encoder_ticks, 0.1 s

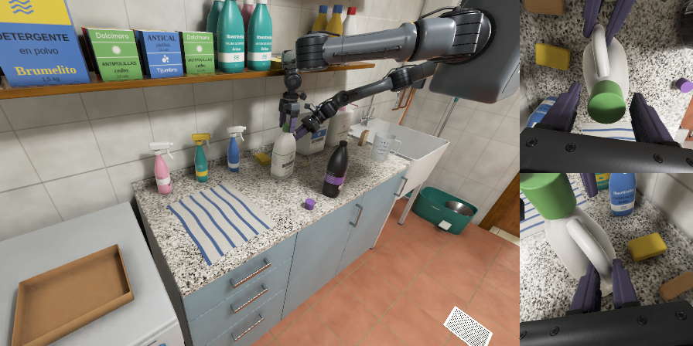R joints 58 -1 -92 57 -21 -5 -122, 543 224 1052, 27 73 -63, 94 -33 2, 19. L joints 77 44 -89 82 -81 -8 -150, 529 302 1121, 0 0 -100, -99 13 0, 66. Torso joints 671. Base. Camera -218 1036 1513, 67 -52 -53, -59 -80 5
2702,2041,1002,2698,1807,1996,662,19,2926,2552,1037,2984,1127,1956,340,66,671,0,0,2048

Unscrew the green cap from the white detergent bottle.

2700,2034,1005,2684,1800,2007,669,0,2942,2552,1008,2987,1142,1968,347,26,672,0,0,2048
